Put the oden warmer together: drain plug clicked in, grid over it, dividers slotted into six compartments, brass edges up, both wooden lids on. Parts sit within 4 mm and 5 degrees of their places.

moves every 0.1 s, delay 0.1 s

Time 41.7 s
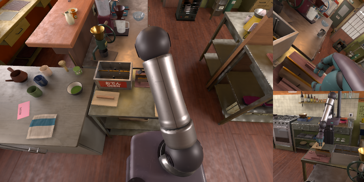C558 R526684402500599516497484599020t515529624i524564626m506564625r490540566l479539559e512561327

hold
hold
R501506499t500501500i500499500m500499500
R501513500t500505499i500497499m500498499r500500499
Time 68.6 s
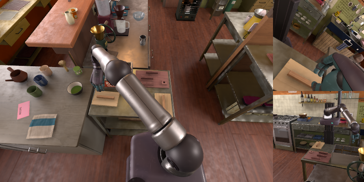C558 R442682367500600500490500401019t515530624i523564626m506564625r490540566l478539560e482594326

R501530494
R501516497
hold
hold
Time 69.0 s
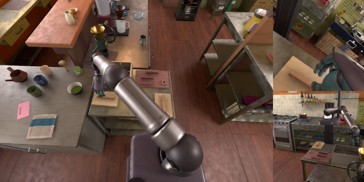C558 R442691365500600499491499400019t515530624i523564626m506564625r490540566l478539560e481599326

hold
hold
R501506499t500495500i500505500m500505500
R501515500
R501525500t500495500
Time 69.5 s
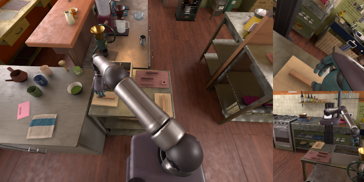C558 R442692365500600500491500400024t515528624i523566626m506566625r490540566l478539560e481600327

R501531500
R502530499
R502525499
R501515499
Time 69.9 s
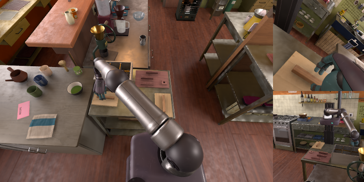C558 R442701365500600499491499400030t515524624i523569626m506569625r490540566l478539560e481607328

hold
R501501499
hold
hold
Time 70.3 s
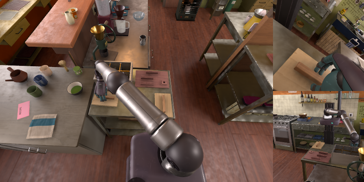C558 R442706365500600500491500400030t515524624i523569626m506569625r490540566l478539560e481611328

hold
Rt500505500i500494500m500495500
hold
Rt500505500i500494500m500495500
Rt500504500i500494500m500495500
Rt500504500i500494500m500495500
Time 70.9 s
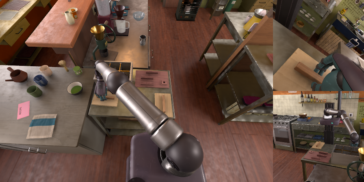C558 R442705365500600500491500400020t515529624i523563626m506565625r490540566l478539560e481610328

R501499499t500504500i500494500m500495500
Rt500502500i500500499m500495500
Rt500501499i500498499m500499499
Rt500507498i499495498m500498498r500500499l501500499
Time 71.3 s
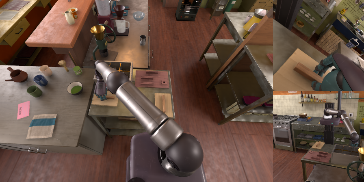C558 R442705365500600500491500400014t515531625i524559626m506560626r490540566l478539560e481610328

Rt501512496i499492498m500496497r500500497l501500497
Rt501516495i499491497m500493497
Rr500500497
R501497499r500500497l501500497
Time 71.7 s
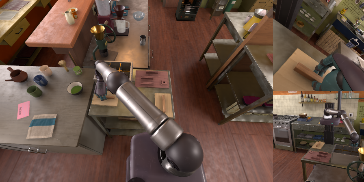C558 R442706365500600500491500400012t515532624i524559625m506559625r490540564l479539557e481611328

R501491499e502495502
R501482499r500500497e502487501
R501467499t502515496i498492498r500500497l500500498e502474498
R501452498
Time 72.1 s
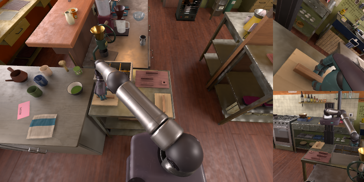C558 R442703365500600500491500400012t515532624i525558625m507559625r490540560l479539555e482607328

R501440498
R501433499r500501498l500501498
R502432500
R503433502500501499500
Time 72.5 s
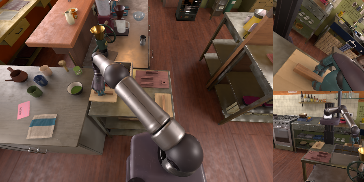C558 R442684365500600500491500400012t515532624i524558626m507559625r490540558l479540552e482592325

R507447507500506499500
R510462512500512500500r499501499l500501499
R514479517500518500500
R515489520500522501500
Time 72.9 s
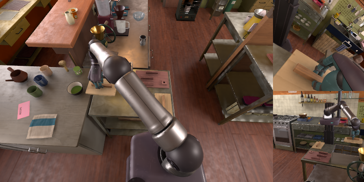C558 R444668367500600500485500401012t515532624i524558626m507559625r490541557l479540551e484584324

R517496521500523500500t503515496r500502499l500501500e519494512
R517499522500524500500
R518500523500524500500
R518501523500524501500
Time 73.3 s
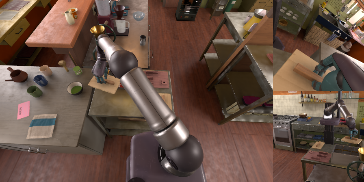C558 R449665376500600500457500410012t515532625i524558626m507559625r490543556l478542551e492581328

R518501524500523501500
R518501523500523501500
R518500524500523500500
R518500523501524500500
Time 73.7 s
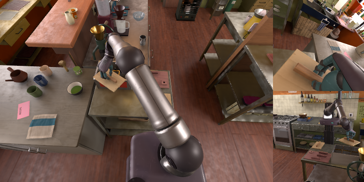C558 R454666383499600499436499423012t515532625i524558626m507559625r490543556l478542551e495580330

R518500523501524500500
R518500523501524501500
R518500524500523501500
R518501524500523501500
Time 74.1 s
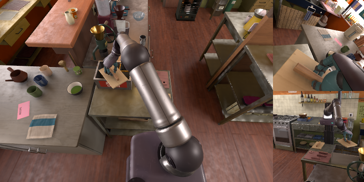C558 R460667391499600500417499444012t515532625i524558626m507559625r490543556l478542551e500578332

R518501524500524500500
R518501523500524500500
R518500522501524500500
R517500521501523500500
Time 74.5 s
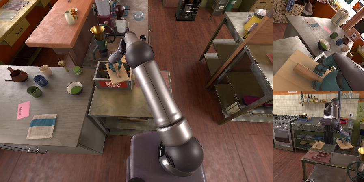C558 R465668400499600500405499468012t515532625i524558626m507559625r490543556l478542551e503578334

R515501518501522500500
R512501516500520500500
R511502513500515501500
R509502511500509500500
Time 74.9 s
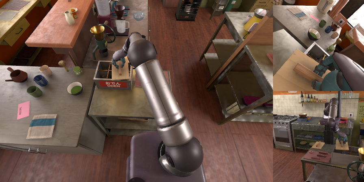C558 R470668407499600500400499494012t516532625i524558626m507559625r490543556l478542551e505576334

R507502507
hold
hold
hold
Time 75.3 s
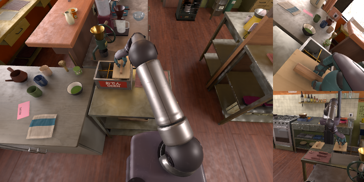C558 R472670410499600500400499502012t516532625i524558626m507559625r490543556l478542551e506577335

R500502499500501500500
R499506500499503500500t503515495i498491497m499495498
R499510500498503500500
R500511500498503500500
R501511500
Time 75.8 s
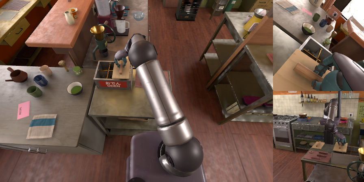C558 R472672410499600499400499505012t516532624i524559626m506559625r490543556l478542551e505580336

R501509499e504506505
R501505499e504504504
hold
hold
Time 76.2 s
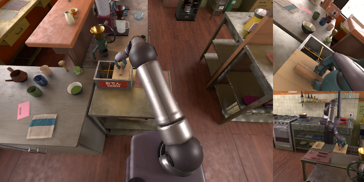C558 R471675410499600498400499506012t516532624i524559626m506559625r490543556l478542551e506581336

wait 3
R501499499t501507498i499495498m500497499
Rt499500500i500499500m500499500
Rt500498500i500502500m500502500
Rt500496500i500504500m500505500
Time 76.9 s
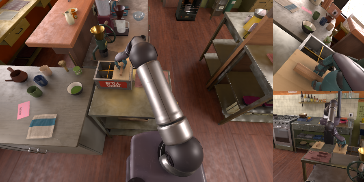C558 R472676410499600498400499506013t515531625i524559626m506560625r490543556l478542551e506581337

Rt500491499i501513499m500511499r500499502l500499501
Ri500511499m500508500r500497503l501498505
Rt500496500i499507500r500498506l500499503
Ri499501500r500499504l501498506
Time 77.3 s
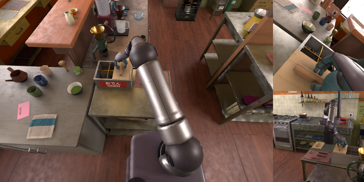C558 R472676410499600498400499506030t515524624i525569626m506569625r490542557l478541552e506581337

R501495499t500502500r500500503
R501488499r500500502
R505478495i500499500r500500502l500500502
R513469489r500500502
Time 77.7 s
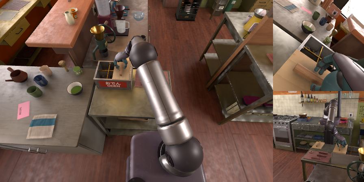C558 R472674410499600498400499506031t515524624i524570626m506569625r490540562l479539558e506579336

R526471479r500500502
R540485470r500500502
R549502463500499500500r500500502
R553513460
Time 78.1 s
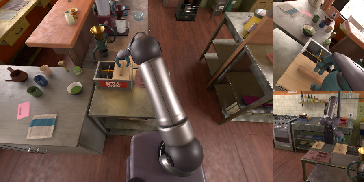C558 R478666405499600498400499506030t515524624i524569626m506569625r490540565l478539559e508570332

R553517458
R554518458
R554518458
R554518459501500499500
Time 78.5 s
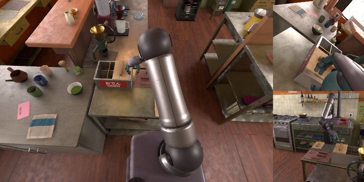C558 R498672390499600499400499505030t515524624i524569626m506569625r490540566l478539559e516561329

R553519459
R553519459
R553519459500499500500
R554519459
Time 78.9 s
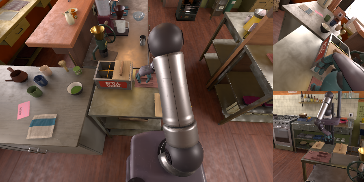C558 R514678379499600500400499505030t515524624i524569626m506569625r490540566l478539559e521559329

R554519459
R554519458e530504507
R552519459e531505507
R549518461500500499500
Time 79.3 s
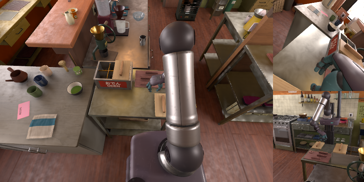C558 R534685363499600500400499504030t515524624i524569626m506569625r490540566l478539559e533560331

R541516467
R531513476
R519509485
R509505492
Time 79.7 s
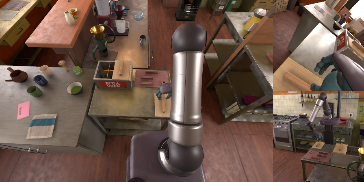C558 R547691353500600500400500504030t515524624i524569626m506569625r490540566l478539559e540563333

R504502496
hold
hold
hold
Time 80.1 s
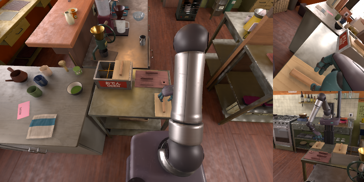C558 R549692352500600500400500504030t515524624i524569626m506569625r490540566l478539559e541563334

hold
hold
R499500500
hold
R499500500
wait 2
R500507499
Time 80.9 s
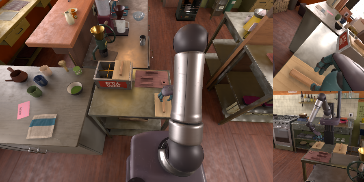C558 R549692352500600500400500504030t515524624i524569626m506569625r490540566l478539559e541563334

R500515500
R500526500
R500531500
R500530499
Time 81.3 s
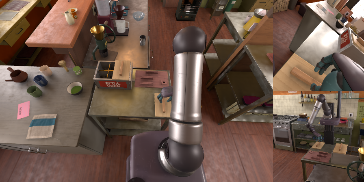C558 R548699353500600500400500504030t515524624i524569626m506569625r490540566l478539559e542569337

R500525499
R500515499
R500507499
hold
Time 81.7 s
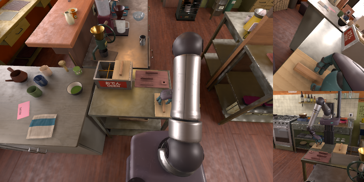C558 R548705353500600500400500504030t515524624i524569626m506569625r490540566l478539559e544574340

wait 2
Rt500504500i500494500m500495500
hold
Ri500494500m500495500
Rt500503501i500494500m500495500
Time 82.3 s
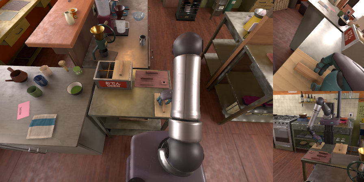C558 R548706353500600500400500504024t515527624i524565626m506566625r490540566l478539559e544574340

Rt500503500i500494500m500495500
Rt500504500i500494500m500495500
Rt500505500i500498500m500495500
Rt499500500m500495500
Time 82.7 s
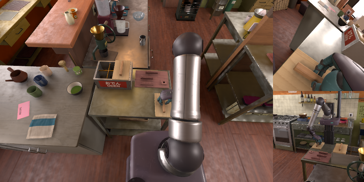C558 R548705353500600500400500504015t516530624i524559626m506560625r490540566l478539559e544574340

Rt500503499i499496499m500499499
Rt500508498i499493498m500497498r500500499l501500499
Rt501515496i499491497m500495497r500500497l501500497
Rt501516495m500494497
Rt501516495i498491497m499493497r500500497
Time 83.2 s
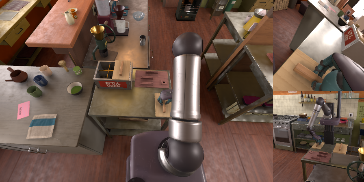C558 R548706353500600500400500504012t515531625i524557626m506558625r490540564l479539557e544574340

Rm499493497r500500497l501500498
R500496499l501501498
R500489499r500500497l500501498
R500476499r500500497l500500498
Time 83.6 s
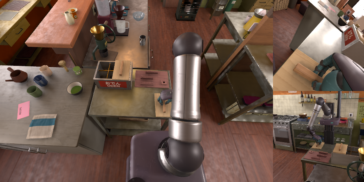C558 R548705353500600500400500504012t515531624i524557626m506558625r490540561l479539555e544574340

R500461499
R500448500t502516495r500501497l500501498
R498438500
R493435503500499500500
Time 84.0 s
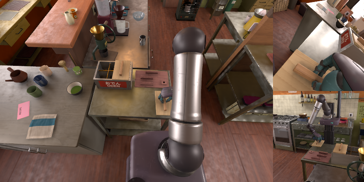C558 R548695352500600500400500505012t515531624i524557626m506558625r491540558l479540553e541565335

R486436507
R475442513r499501499l500501499
R464451519
R455463524
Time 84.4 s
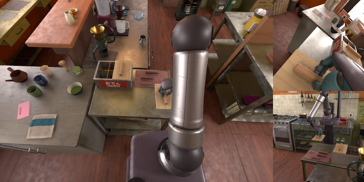C558 R544674355500600500400500504012t515531624i524557626m506558625r490541557l479541552e535551323

R448475528500500501500r500502499
R445484531
R443490531
R442493531
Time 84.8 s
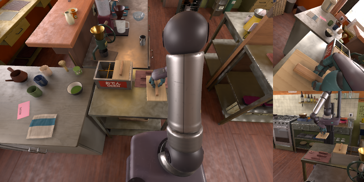C558 R528663364500600500400500504012t515531624i524557626m506558625r490543556l478542551e527546317

R442495531
R442495531
R442495531
R442494531
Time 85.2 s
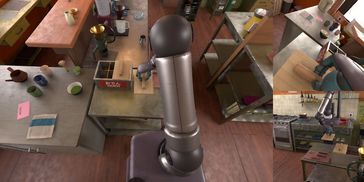C558 R508662375500600500400500504012t515531624i524557626m506558625r490543556l478542551e519549317

R442494531
R442494531
R443495531
R443495531501499501500
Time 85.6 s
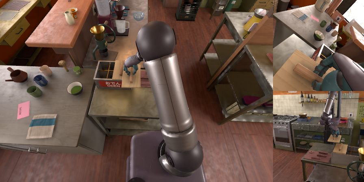C558 R488660386500600500400500504012t515531624i524557626m506558625r490543556l478542551e511554320

R443494531
R443494531
R443494531
R443496531
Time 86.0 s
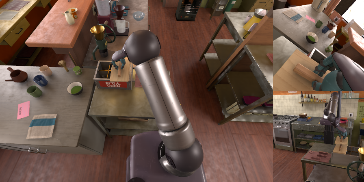C558 R468659397499600500400499503012t515531624i524557626m506558625r490543556l478542551e504563324

R443499531
R448508528
R457521523
R471529516
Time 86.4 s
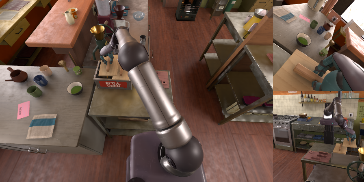C558 R449659407499600500400499502012t515531624i524557626m506558625r490543556l478542551e497577330

R484528509
R495520504t503516495
R500510500
hold
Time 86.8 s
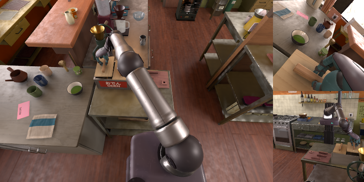C558 R441668411499600500400499503012t515531624i524557626m506558625r490543556l478542551e495590334

hold
hold
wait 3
R502497498
hold
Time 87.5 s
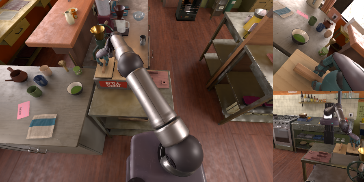C558 R441670412499600500400499503012t516531624i524558626m506558625r490543556l478542551e495591334

hold
hold
hold
R501503499499501500500
R501508500
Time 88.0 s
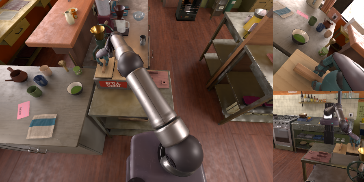C558 R441669411499600500400499503012t516531624i524558626m506558625r490543556l478542551e495590334

R501512500498502501500
R501512499
R501510499
R501508499
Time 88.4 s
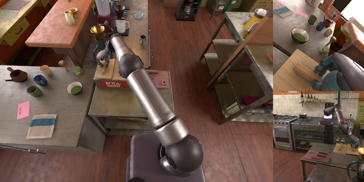C558 R441673412498600498400498504012t516531624i524558626m506558625r490543556l478542551e495593335

R501505499
hold
hold
hold
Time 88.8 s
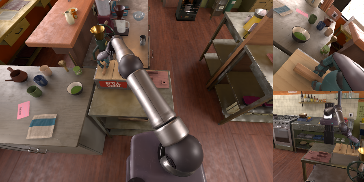C558 R441676412498600498400498505012t516531624i524558626m506558625r490543556l478542551e495595336

R501499498t501508498i499495499m500497499
Rt500501500i500499500m500499500
Rt500498500i500502500m500502500
Rt500496500i500504500m500504500
R502499499t500490499i500513499m500512499r500499502l500499501
Rt500487500i499515499m500514500r500496503l500500503
Rt500493500m500510500r500499505l500499504
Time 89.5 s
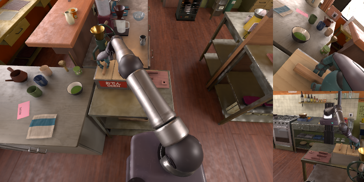C558 R440676412498600498400498505026t515524624i524566626m506566625r490543556l478542551e495595336

Rt500498500i500505500r500499504l501497504
Rr500500507l501498505
Rr500499505
R501496499t500501500r500500504
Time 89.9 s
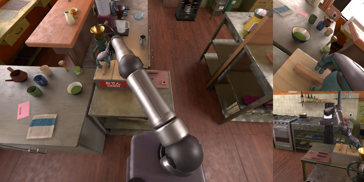C558 R441676412498600498400498505039t515520624i524574626m506573625r490540564l479539558e495595336

R501490499r500500502l500500502
R501480498e503490499
R501468498e504483497
R503457495
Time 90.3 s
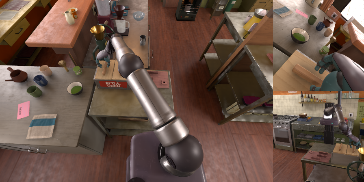C558 R441671412498600498400498505038t515520624i524574626m506573625r490540566l478539560e495591335

R506448491
R510446484
R514447476
R517453470
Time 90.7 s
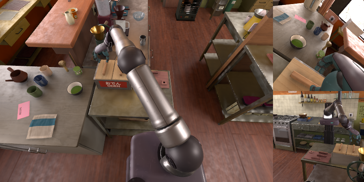C558 R443654408498600499400498505038t515520624i524574626m506573625r490540566l478539560e496578329

R519460468
R518469471
R514478477
R509486485
